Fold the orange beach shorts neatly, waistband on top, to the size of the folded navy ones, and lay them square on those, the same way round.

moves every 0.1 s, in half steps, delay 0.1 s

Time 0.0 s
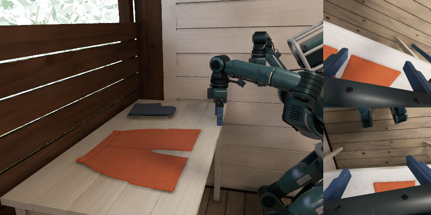C517 R616580592499600500486500401110e644539661 L553596512499600500487500401110e612555467

hold
B503501499
B512503496
B524506492
B535509487
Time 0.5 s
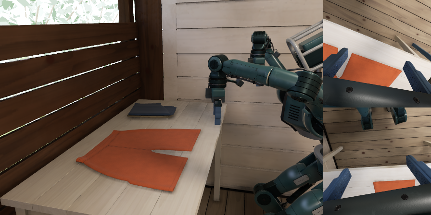C517 R613580592499600500486500401110e642539661 L549595513499600500486500401110e609555467

B544512484
B552514482
B557515480
B560515478
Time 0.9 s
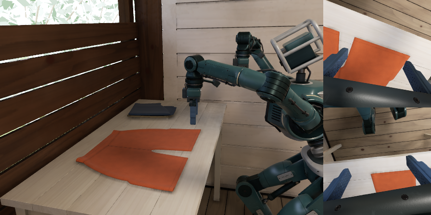C517 R593580593499600500481500402110e628539661 L525595517499600500481500402110e586555468

B561515477
B560515478
B556514480
B550513482
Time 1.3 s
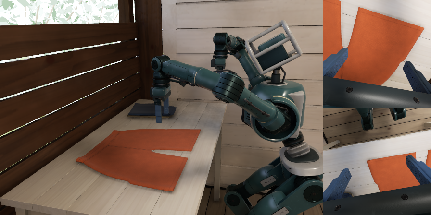C517 R567580597499600500474500403110e607539662 L495596525499600500474500403110e552555472

B542511485
B533508488
B521505492
B510503496
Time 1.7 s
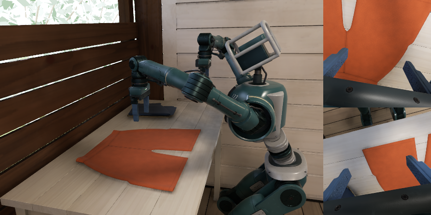C517 R551580600499600500470500405110e592539663 L475596532500600500470500405110e528555476

hold
hold
hold
hold
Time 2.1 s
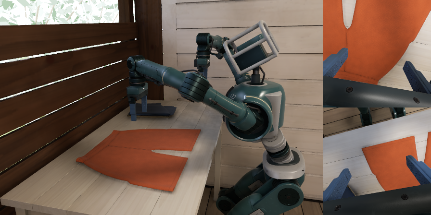C517 R550580600499600500469500405110e590539663 L474595532499600500470500405110e524555477

hold
R493502514
R487504532500502500500
R480508552500504500500
R474510568500504502500
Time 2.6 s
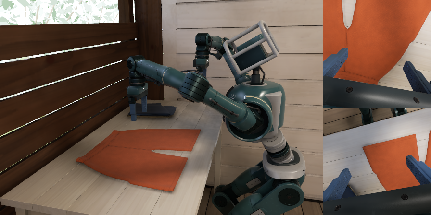C517 R549581603499600500469500405110e590540665 L474596532499600501470500405110e525555477

R467510584500504502500e518530539
R463512594500506502500e520532538
R462512596500506502500e515534537
R462512598502506501500e513532534
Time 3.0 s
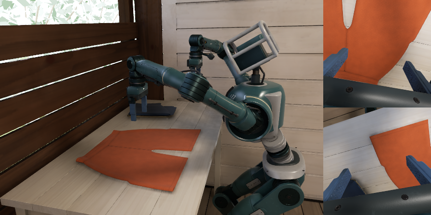C517 R542583621498600500465499406110e593547674 L474596532499600501470500405110e524555477

R462512598502506501500e511530528
R461512598502506501500e508530525
R460512596501506504500e505528519
R462512596501506504500e504524516
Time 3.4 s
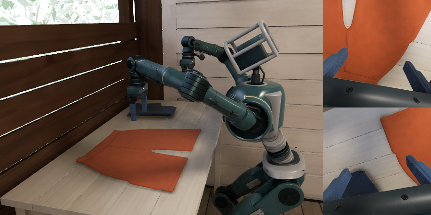C517 R533586643497600501461500408110e596554681 L474596532499600501470500405110e524555477

R462512598502506501500e499520513
R461512598502506501500e494516508
R460512596501506504500
R462512594501506504500
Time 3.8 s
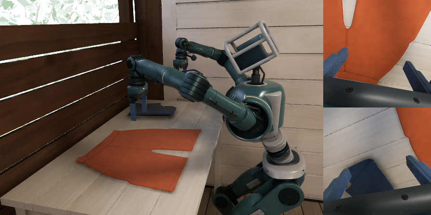C517 R525588665496600502457500410110e596559684 L474595532499600501470500405110e524555477

R463510585
R467508574502504501500
R475506556
R482504537501502504500
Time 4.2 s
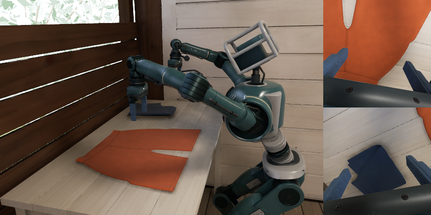C517 R517591684495600502454500411110e591562684 L474596532499600501470500405110e524555477

R490502517
hold
R500498498502500500500
hold
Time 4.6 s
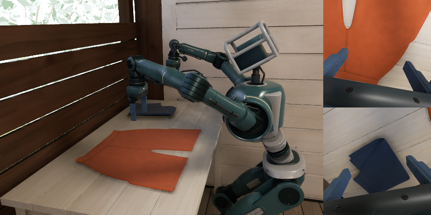C517 R515592689494600503453499412110e589563683 L474596532499600501470500405110e524555477

hold
B499502498
B498507495
B498512491
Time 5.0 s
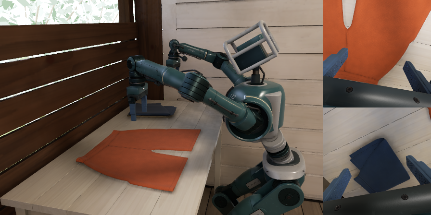C517 R515592689494600503453500412110e590562683 L474596532499600500469500405110e524555477

B498517488
B498521484
B497525481
B497529479
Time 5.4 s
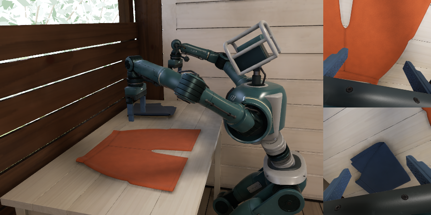C517 R519592686494600504449500414110e593562677 L472596530499600500466500406110e520555473

B496532477
B496534475
B496535474
B496536473
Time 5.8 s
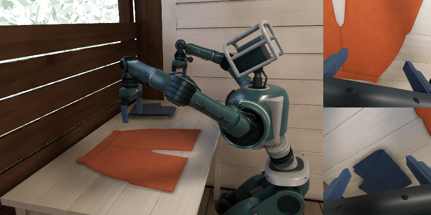C517 R525591678494600504443500418110e598562664 L467596526499600501459500409110e511555466

B496536473
B496536473
B496535474
B496533475
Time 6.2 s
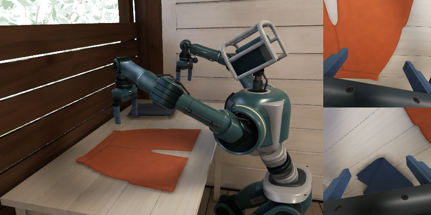C517 R531591670495600504438500422110e604562649 L462596523499600501453500412110e500555459

B497530477
R500500502 B497527479
B497524482
B498520486
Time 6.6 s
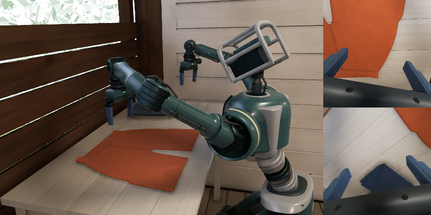C517 R537591661495600505431500427110e607562636 L456596520499600501446500416110e490555454

B498516489
B498511492
B499506495
hold
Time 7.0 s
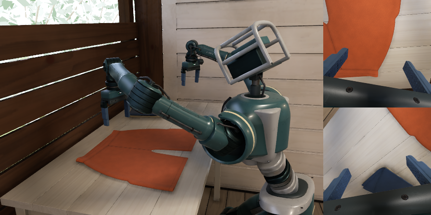C517 R539591656495600505429500430110e608562628 L453596519499600501443500418110e485555451

hold
B500501499
B500503498
B499504497
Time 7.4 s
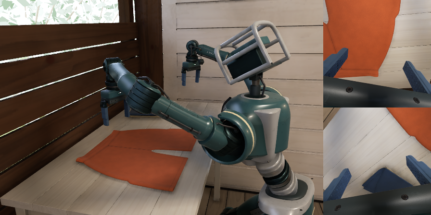C517 R540591656495600505428500430110e609562628 L453595519499600501442500418110e485555451

B499504497
B499505496
B499506496
B499507495
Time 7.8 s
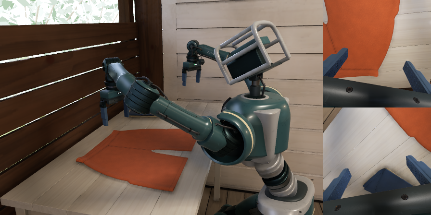C517 R540591655495600505428500431110e609562626 L453595518499600501442500419110e483555450

B499508494
B499508494
B499508494
B499509493
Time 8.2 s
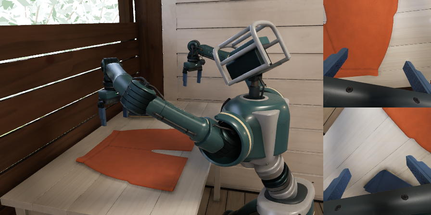C517 R541591653495600505427500432110e609562623 L451596518499600501440500420110e481555449

B499510493
B499510493
B499510493
B499510492
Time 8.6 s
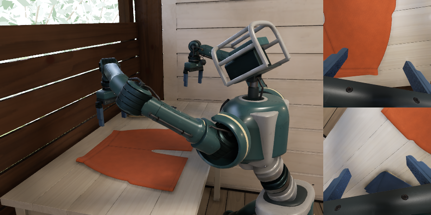C517 R542591650495600505425500434110e610562619 L449596517499600501439500421110e478555448

B499510492
B498510492
B498511492
B499511492
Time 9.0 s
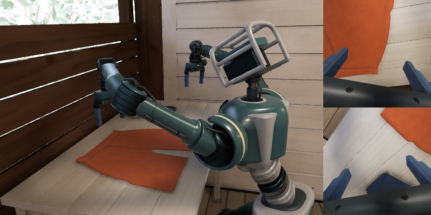C517 R544591647496600505424500436110e611562614 L448596517499600501437500423110e474555447

B499510493
B499510493
B499509493
B499509493
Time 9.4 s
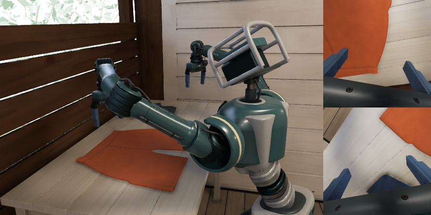C517 R545591644496600505422500437110e611562610 L446596516499600501435500424110e470555445

B498508494
B499508494
B499507494
B499507495
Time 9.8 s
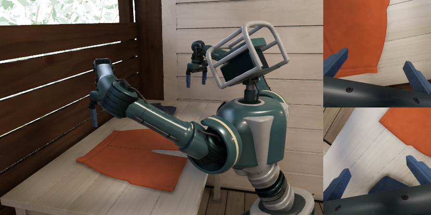C517 R546591642496600506421500439110e611562606 L444595515499600501433500425110e468555444

B499506496
B499505496
B500504497
B500504498
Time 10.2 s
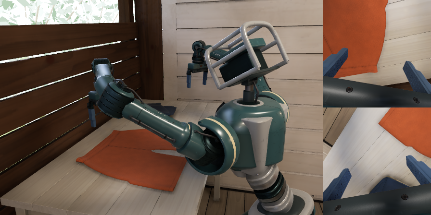C517 R547591640496600506420500440110e611562603 L443596515499600501432500426110e466555444

B500503498
hold
hold
hold
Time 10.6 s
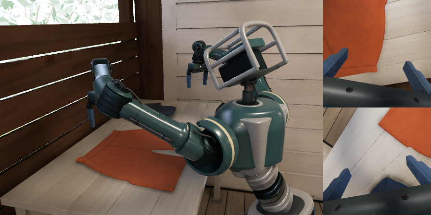C517 R547591639496600506420500441110e611562602 L442596515499600501432500427110e464555443

hold
hold
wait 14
R495500489500498500500 L497502503
R488502478500496500497 L493504506500498502497
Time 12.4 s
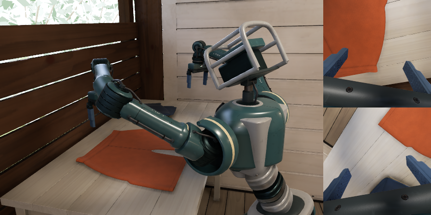C517 R547591639496600506420500440110e611562602 L442596515499600501432500427110e464555443

R484502467500494502500 L490506509500496502500
R479502458500492502496 L486508512500496502497
R474504447500490500500 L484510512503496503500
R468506436500488500497 L481512515503496503496
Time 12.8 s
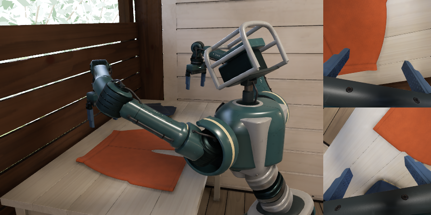C517 R543592631495600506423500436104e612562602 L440597517498600501434500425104e464555445

R463508425500486502500 L478514518503494503500
R461508419500486502496e493490496 L476516520503492503496
R461510411500484502500e488486493 L474518521501492506500
R460510407501482504495e482486492 L472520521501492506496
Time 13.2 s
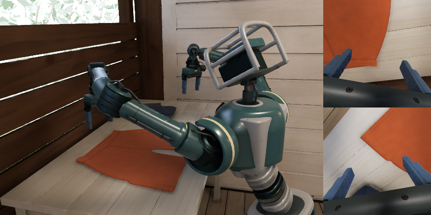C517 R534594614493600506430500428097e610561601 L435600521495600503438499422096e463557449

R460512407500482502500 L473520523503492505500
R460512405500484502496 L473520523503492505496
R462516404500484502500 L472520521503492505500
R462516406500482502496 L474522521503492505496
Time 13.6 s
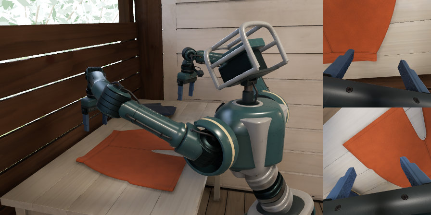C517 R526596592490599506440499420088e605558600 L429605526491599505443499418088e462559454

R464516404501482504500e459482485 L474522521503492505500
R464518404501484504496e456480480 L474522521503492505496
R466518405500484502500e452484479 L474522521501492506500
R468520405500482502496e447486476 L474524521501494504496
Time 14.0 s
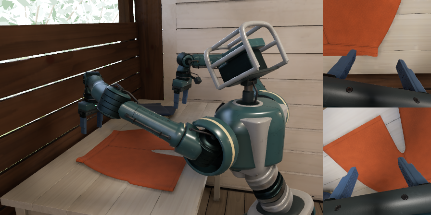C517 R518601571488599506451499413080e596555597 L423610531487599506448498415080e462561458

R468522405500482502500e444486475 L476524518503494503500
R468524405500484502496e441488471 L478524518503492505496
R470524404501484504500e440492465 L476526518503492505500
R470526404501482504496e441494461 L478528520503492505496
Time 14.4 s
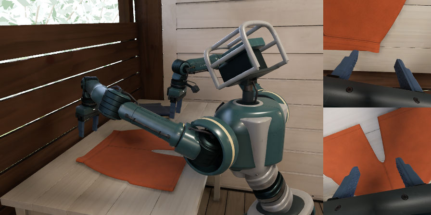C517 R511605549486599505464499407072e583551590 L418615535483598507453498412072e461564464

R472528404500482502500e438496458 L478526518503492505500
R474530403500484502496e437496454 L477528516503492505496
R474532405500484502500e440500451 L479530515503492505500
R475534407499482504496e441504447 L481530515501492506495
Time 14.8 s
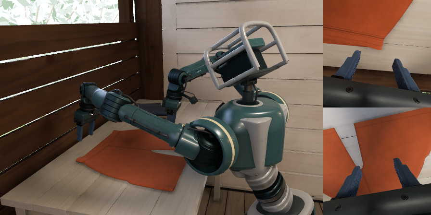C517 R505612528484599503476499403064e569550581 L413621539479598508458499409064e461567468

R477538407501482504500 L481530515501492506500
R479542408501484504496 L483532515503492505497
R480544412500484502500 L483532513503494505500
R484546418500484502497 L484530510503494505497
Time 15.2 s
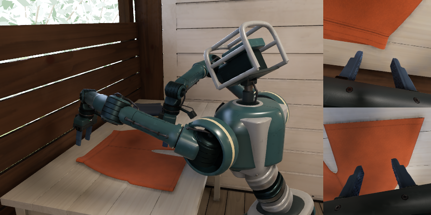C517 R500621507481598502489500401056e556552568 L409628543475596509464499407056e460571472

R487546429501486504500 L488528509503494503500
R489546441499486502500 L492526508501494504500
R493542454499488502500e477516465 L493522506501494504500
R496538468500492502497e482510469 L495518503502496501497
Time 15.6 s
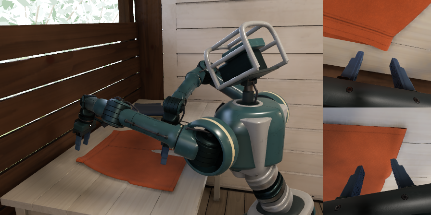C517 R498631492480598499500499400053e546557556 L406634545472596509468499405053e460575475

R499532478500494502500 L497514503502498501500
R499526486500494500500 L497510503500498502500
R499514494
hold
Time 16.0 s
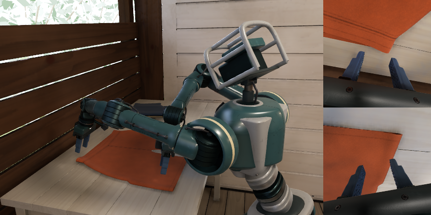C517 R497637487480598499505500400050e542559551 L406637545471595509470500405050e460576476

hold
L500500500
hold
Re493522512
R500502502e483548525
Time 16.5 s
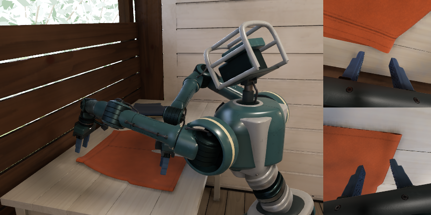C517 R497637487479598499505500400050e542560551 L406637545471595509470500405050e460576476

Re482558527
Re483560523
R502502500e482568517
Re485566514
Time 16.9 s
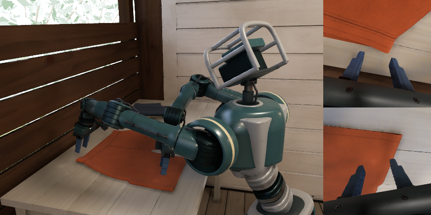C517 R497637487479598499505500400050e539571556 L406637545471595509470500405050e460576476

Re488564509
R500502498e490552502 L500502500
R499504496e492530494 L502506500
R499506494e496508493 L502510501
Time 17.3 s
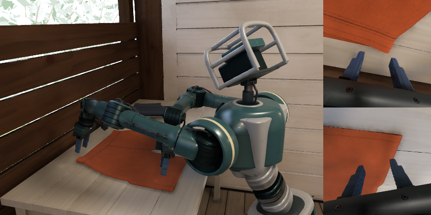C517 R497638487479598498505499400050e536585558 L406637545471595509470500405050e460576476

R500510494 L502510501
R500510494 L500510502
R500510494 L500510500
R499510494 L502510500
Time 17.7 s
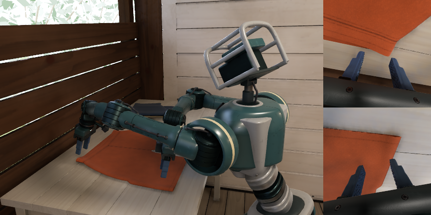C517 R497640486479598499505500400050e535586557 L406640546471595509470500405050e460577476

R499510496 L502510500
R500512498 L500512502
R500512498 L500512502
R500510498 L500510502
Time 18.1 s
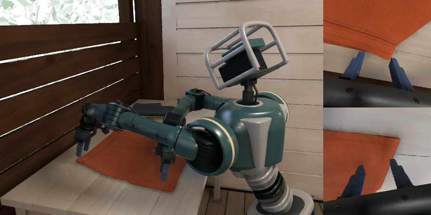C517 R497642485479598499505500400050e535587557 L406642546471595509470500405050e459578476

R500510498 L502510500
R500512498 L502510500
R500512500 L500512500
R502510500 L500512500
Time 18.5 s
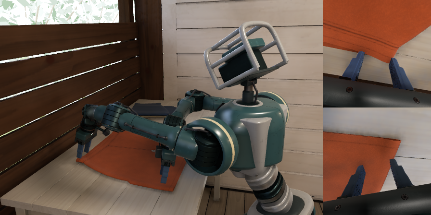C517 R497644484479598499505500400050e535589556 L406644546471595509470500405050e459579476

R500510500 L500510500
R500510498 L500510500
R500512500 L500510500
R500512500 L500510500
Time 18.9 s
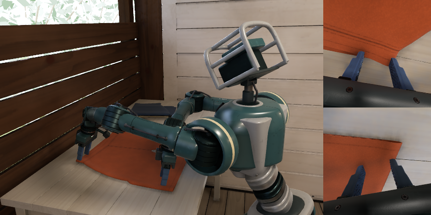C517 R497647484479598498505499400050e534590556 L406647546471595509470500405050e459580476

R500512500 L500510500
R500512500 L500512500
R500510500 L500512500
R500510500 L500512500
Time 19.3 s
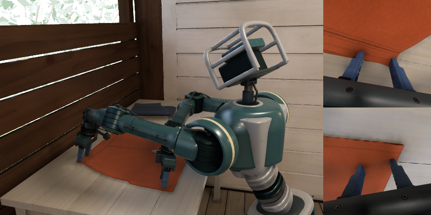C517 R497649484479598499505500400050e534591556 L406649546471595509470500405050e459581476

R500498500 L500500500
hold
hold
hold
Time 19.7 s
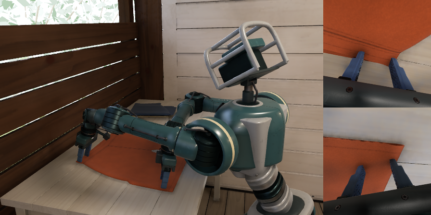C517 R497649484479598499505500400050e534591556 L406649546471595509470500405050e459582476

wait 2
L500502500
R498504500 L500504500
R498506500 L500506500
R500506498
R498506500 L498506500
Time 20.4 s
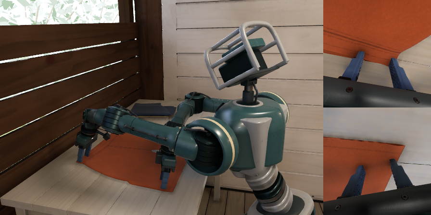C517 R497650484479598498505499400050e534591556 L406649546470595509470500405050e459582476

R498506500 L498508500
R498506500
R498506500502500500500
hold
hold
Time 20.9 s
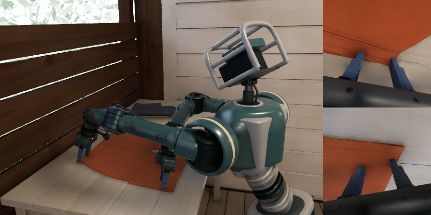C517 R497650484479598499505500400050e534591556 L406649546470595509470500405050e459582477

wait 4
R499506502500500500494 L498508500500500500493
R499506504 L499508502
R498506507502500500490 L499508504500500500490
R498506507 L501508506
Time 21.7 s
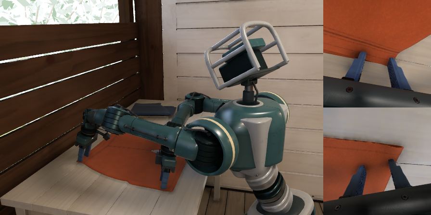C517 R497650484479598498505499400044e534591556 L406649546470595510470501405044e459582477

R498506509502500500494 L501508506498500500495
R499506511 L500510506
R500506508500500500495 L500508506500500498495
R500506508 L501508506
